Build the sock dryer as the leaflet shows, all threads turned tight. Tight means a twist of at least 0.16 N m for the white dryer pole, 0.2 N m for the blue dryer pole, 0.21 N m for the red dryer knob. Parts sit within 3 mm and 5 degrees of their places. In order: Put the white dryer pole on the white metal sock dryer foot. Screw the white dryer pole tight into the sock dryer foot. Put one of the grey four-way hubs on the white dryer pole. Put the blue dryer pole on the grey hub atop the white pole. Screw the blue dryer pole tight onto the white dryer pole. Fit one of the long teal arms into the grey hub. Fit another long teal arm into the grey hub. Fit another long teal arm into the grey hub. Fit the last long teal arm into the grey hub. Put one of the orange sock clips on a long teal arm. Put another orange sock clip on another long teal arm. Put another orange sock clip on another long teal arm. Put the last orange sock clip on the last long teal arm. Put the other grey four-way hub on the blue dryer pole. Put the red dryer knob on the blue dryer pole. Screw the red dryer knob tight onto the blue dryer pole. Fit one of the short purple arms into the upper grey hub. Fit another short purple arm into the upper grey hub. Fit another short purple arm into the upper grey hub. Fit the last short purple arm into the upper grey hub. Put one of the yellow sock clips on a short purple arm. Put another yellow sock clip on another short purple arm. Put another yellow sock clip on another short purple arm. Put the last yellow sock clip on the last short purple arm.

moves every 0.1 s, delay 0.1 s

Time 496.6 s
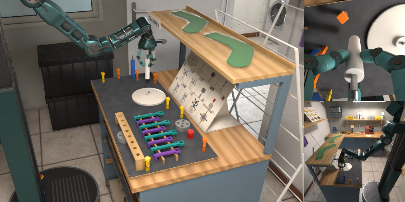C530 R495668634500600501475501403020t500482652i516509652m484509652e430631600

R506490455500481500500
R506492457500481500500
R505495460500482500500
R502499466500483500500
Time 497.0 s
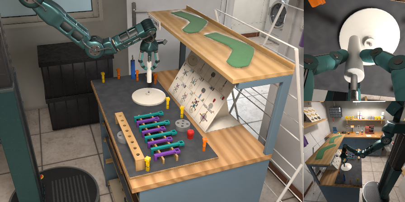C530 R497665616501600501503501400020t500482652i516509652m484509652e435628591

R500503473500485500500
R498510482499489500500
R498515491499494501500
R499511497499497501500
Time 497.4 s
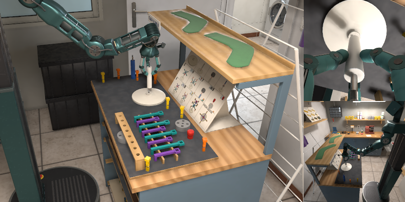C530 R497668607500600501520501402020t500482652i516509652m484509652e437627587

hold
hold
hold
R499501500
R498503501
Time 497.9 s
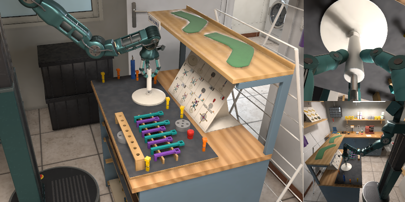C530 R497669607500600500521501402020t500482652i516509652m484509652e437627587

R498504501
R500504501
R500504500
R500504500
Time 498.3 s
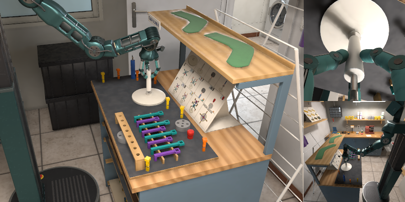C530 R497671607500600500520500402020t500482652i516509652m484509652e436627587

R500505500
R500505500
R499504500
hold
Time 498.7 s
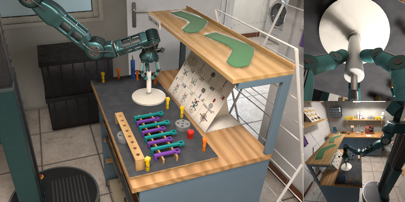C530 R497673607500600501521501402020t500482652i515509652m484509652e436628587

R500501500
hold
hold
R500501500500520500500i489493494m512493494
R501501500500540500500
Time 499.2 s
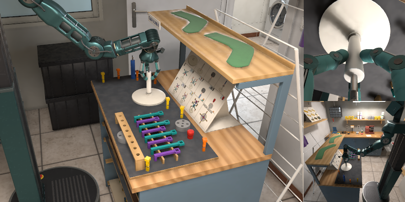C530 R497673607500600500510500401020t500482652i515509652m484509652e434629587

R500501500500548500500
R500501500500549500500
R501501500500549500500
R501501500500549500500
